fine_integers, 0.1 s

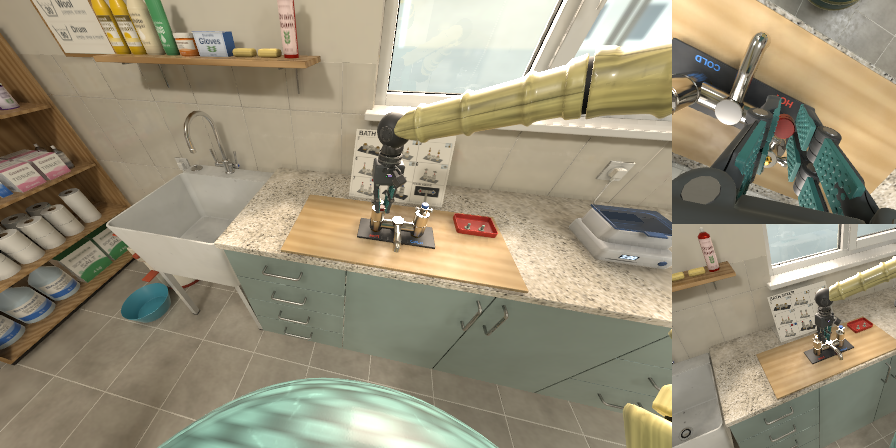R 727 -41 183, -1 0 -100, -13 99 0, 18. Base. Camera 133 13 612, 74 12 -66, 16 -99 0
72671,-4101,18313,2104,-31267,-2,1835,0,0,0

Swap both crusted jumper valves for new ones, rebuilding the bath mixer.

76507,-3927,19389,3058,-31194,133,13,-2,5,-3
